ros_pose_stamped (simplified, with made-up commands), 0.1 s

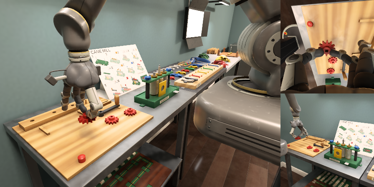R 484 243 116, 1 0 -100, 100 -5 1, 16, tips 0 -22 159, 30 102 173, 0 17 160, -30 99 174. Base. Camera 25 496 384, 61 -70 -37, -75 -66 0
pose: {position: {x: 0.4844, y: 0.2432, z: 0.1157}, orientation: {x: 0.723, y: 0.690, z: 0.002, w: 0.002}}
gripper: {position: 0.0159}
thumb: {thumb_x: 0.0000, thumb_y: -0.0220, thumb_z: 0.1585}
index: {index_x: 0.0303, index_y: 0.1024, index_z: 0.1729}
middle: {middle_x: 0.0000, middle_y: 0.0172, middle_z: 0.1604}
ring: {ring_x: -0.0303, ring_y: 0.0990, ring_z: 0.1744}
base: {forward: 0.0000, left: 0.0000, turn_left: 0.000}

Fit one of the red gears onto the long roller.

pose: {position: {x: 0.4911, y: 0.1897, z: 0.1306}, orientation: {x: 0.721, y: 0.693, z: -0.002, w: 0.002}}
gripper: {position: 0.0009}
thumb: {thumb_x: 0.0000, thumb_y: -0.0129, thumb_z: 0.1539}
index: {index_x: 0.0303, index_y: 0.0977, index_z: 0.1750}
middle: {middle_x: 0.0000, middle_y: 0.0036, middle_z: 0.1532}
ring: {ring_x: -0.0303, ring_y: 0.0955, ring_z: 0.1759}
